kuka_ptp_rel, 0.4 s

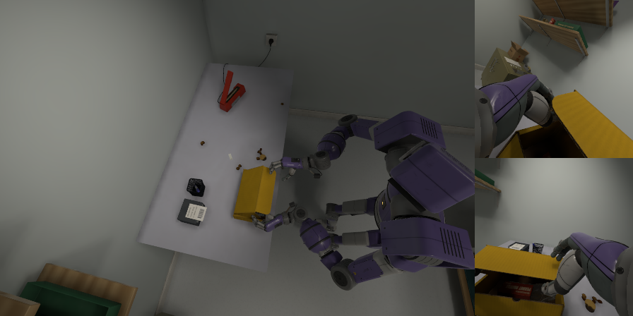R joints 44 44 -52 131 -12 -63 90, 485 -80 961, 48 37 -79, 88 -21 44, 60, tips 15 9 124, 24 84 125, 6 84 125, -10 41 66. L joints 40 24 -55 93 -56 -71 168, 567 130 888, 93 -26 -25, -31 -94 -15, 0, tips 16 -37 124, 23 -53 125, 7 -50 124, -10 -43 55. Torso joints 467. Base. Camera 518 355 1972, 17 -43 -89, -97 -21 -8

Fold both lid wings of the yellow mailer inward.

R: PTP_REL {A1 14.53, A2 -5.86, A3 -6.19, A4 -4.45, A5 16.10, A6 -5.72, A7 -16.69}
R: GRIP(59.9)
